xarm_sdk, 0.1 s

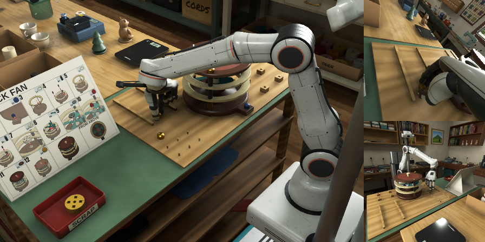R 636 143 29, 1 0 -100, 66 -75 1, 18, tips 22 48 175, 33 87 177, 9 87 177, -14 57 91, -30 56 81. Base. Camera -240 860 883, 56 -54 -62, -71 -70 -3
arm.set_servo_cartesian([636.4, 143.0, 29.0, 179.7, -0.3, 41.1])
arm.set_gripper_position(111)
arm.move_thumb(21.9, 47.8, 175.5)
arm.move_index(33.5, 87.4, 177.2)
arm.move_middle(8.7, 86.6, 176.9)
arm.move_ring(-13.8, 57.3, 90.6)
arm.move_little(-29.9, 55.8, 81.4)
base.move(0.0, 0.0, 0.0)

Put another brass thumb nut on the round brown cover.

arm.set_servo_cartesian([636.5, 142.9, 29.2, 179.6, -0.3, 41.1])
arm.set_gripper_position(93)
arm.move_thumb(21.9, 49.8, 175.5)
arm.move_index(33.4, 86.6, 176.8)
arm.move_middle(8.7, 85.3, 177.1)
arm.move_ring(-13.8, 57.3, 86.6)
arm.move_little(-28.9, 56.8, 77.4)
base.move(0.1, 0.0, 0.0)
